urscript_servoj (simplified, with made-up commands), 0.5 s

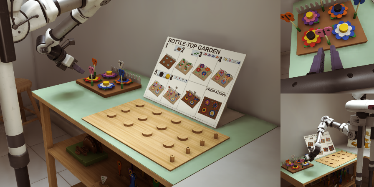R joints 15 106 -126 128 -139 85 -41, 680 174 111, 73 -16 -67, -21 -98 0, 15. Torso joints 679. Base. Camera -360 -993 601, 73 57 -37, 61 -79 0
servoj([0.2649, 1.8469, -2.2036, 2.2384, -2.4180, 1.4811, -0.7185])
rq_move(219)
set_torso([0.679])
set_base([0.000, 0.000, 0.0000])

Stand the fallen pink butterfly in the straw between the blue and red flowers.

servoj([0.4589, 1.9004, -1.8426, 2.3126, -1.9999, 1.4259, -0.9912])
rq_move(126)
set_torso([0.678])
